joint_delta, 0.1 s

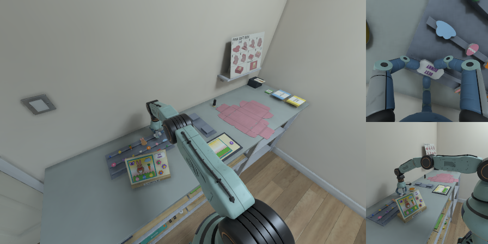R joints 5 76 33 0 66 -94, 691 -63 20, 0 0 -100, 2 100 0, 34, tips 0 -25 132, 21 11 133, -23 12 132. Torso joints 311. Base. Camera 38 164 769, 60 -41 -68, -56 -83 0

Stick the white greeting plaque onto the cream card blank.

R504475538501487496485t500501499i495499498m504499498 B500500500
